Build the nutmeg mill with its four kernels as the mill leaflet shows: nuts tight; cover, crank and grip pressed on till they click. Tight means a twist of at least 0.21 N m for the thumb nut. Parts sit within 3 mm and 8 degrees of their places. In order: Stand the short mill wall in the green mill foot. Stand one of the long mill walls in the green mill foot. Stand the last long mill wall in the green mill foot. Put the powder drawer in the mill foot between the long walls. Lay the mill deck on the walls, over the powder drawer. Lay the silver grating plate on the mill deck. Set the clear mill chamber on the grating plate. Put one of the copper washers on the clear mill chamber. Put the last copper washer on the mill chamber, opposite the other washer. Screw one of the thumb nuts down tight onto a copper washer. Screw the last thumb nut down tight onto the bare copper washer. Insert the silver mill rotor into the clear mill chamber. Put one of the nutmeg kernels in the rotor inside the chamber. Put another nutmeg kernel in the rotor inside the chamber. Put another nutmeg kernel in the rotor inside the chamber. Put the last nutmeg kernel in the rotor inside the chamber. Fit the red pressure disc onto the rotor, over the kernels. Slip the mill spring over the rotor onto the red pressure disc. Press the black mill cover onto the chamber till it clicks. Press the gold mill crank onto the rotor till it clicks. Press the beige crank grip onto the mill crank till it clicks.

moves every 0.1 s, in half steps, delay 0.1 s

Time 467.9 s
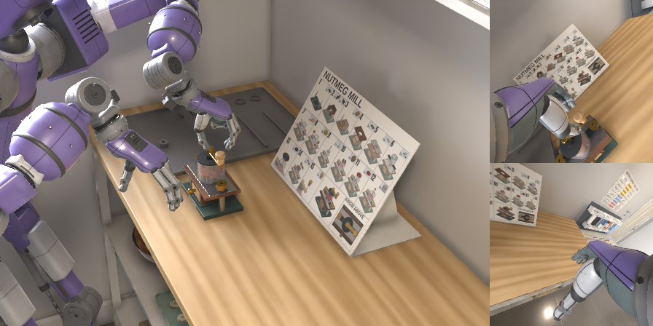C533 R456718561500600500594500465096t515488623i521606624m504606625r487607622e387697515 L485732634504600503401504484034t515477624i524429625m506429625r490460566e463660700

L449448477
L456460480
L470472487
L484486492
L495496497
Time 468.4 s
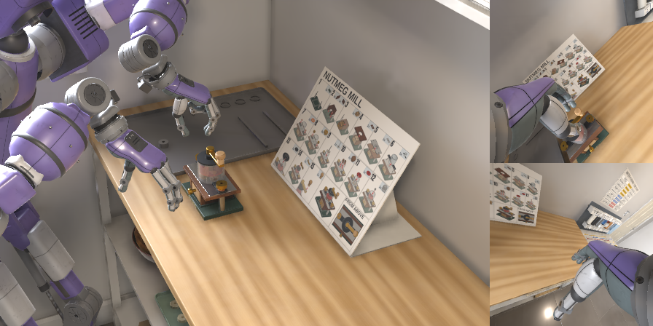C533 R456718560500600500594500465096t515488623i521606624m504606625r487607622e387697515 L474722629504600503401504485034t515477624i524429625m506429625r490460566e462653695

L500500500
hold
hold
hold
hold
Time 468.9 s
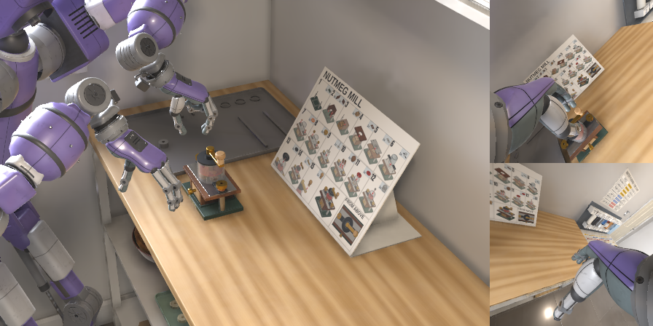C533 R456718561500600500594500465096t515488623i521606624m504606625r487607622e387697515 L474721629503600503401504484034t515477624i524429625m506429625r490460566e462653695

hold
hold
hold
hold
hold
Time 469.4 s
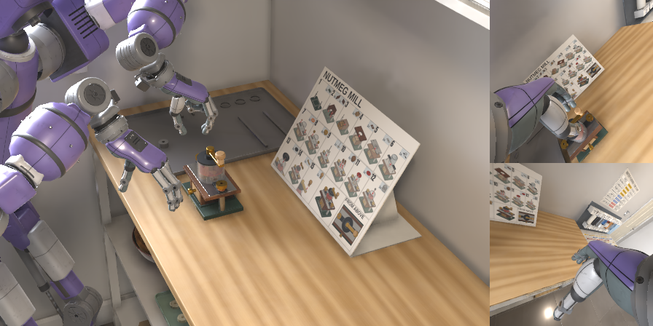C533 R456718561500600500594500465096t515488623i521606624m504606625r487607622e387697515 L474722629503600503401504484034t515477624i524429625m506429625r490460566e462653695

done
